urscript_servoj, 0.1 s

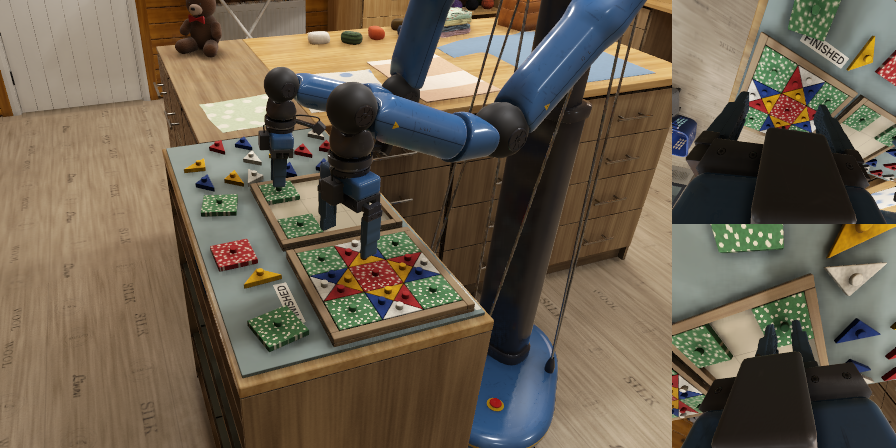R joints 10 9 101 -1 -106 16, 494 -290 940, 6 -2 -100, -44 -90 -1, 23. L joints -10 39 76 0 -114 10, 632 118 1052, 0 0 -100, 0 -100 0, 94. Torso joints 776. Base. Camera 1186 752 1610, -54 -65 -54, -77 63 2
servoj([0.1721, 0.1622, 1.7611, -0.0132, -1.8553, 0.2807]) # right
rq_move(191) # right
servoj([-0.1759, 0.6740, 1.3181, -0.0011, -1.9921, 0.1739]) # left
rq_move(0) # left
set_torso([0.776])
set_base([0.000, 0.000, 0.0000])

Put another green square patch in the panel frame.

servoj([0.1838, 0.2342, 1.6913, -0.0065, -1.8662, 0.2275]) # right
servoj([-0.1761, 0.6764, 1.3122, -0.0012, -1.9894, 0.1740]) # left
